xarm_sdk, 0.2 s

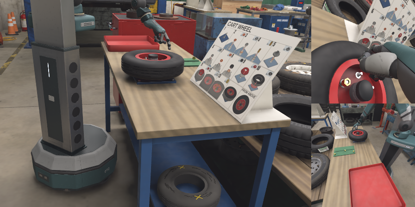R 69 -571 954, -3 0 -100, 3 -100 0, 0, tips 33 80 93, 29 110 121, 5 39 69. Base. Camera -1222 -1315 1261, 80 46 -39, 51 -86 5
arm.set_servo_cartesian([69.0, -571.3, 954.4, 179.8, 1.7, 1.8])
arm.set_gripper_position(0)
arm.move_thumb(32.8, 80.3, 93.4)
arm.move_index(28.6, 110.5, 120.8)
arm.move_middle(5.2, 39.2, 68.6)
base.move(0.0, 0.0, 0.0)

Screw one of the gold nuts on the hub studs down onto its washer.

arm.set_servo_cartesian([62.5, -567.1, 955.8, 180.9, 1.6, 1.1])
arm.move_thumb(33.3, 78.6, 94.4)
arm.move_index(28.7, 110.2, 120.8)
arm.move_middle(5.2, 39.9, 64.4)
base.move(0.1, 0.0, 0.0)
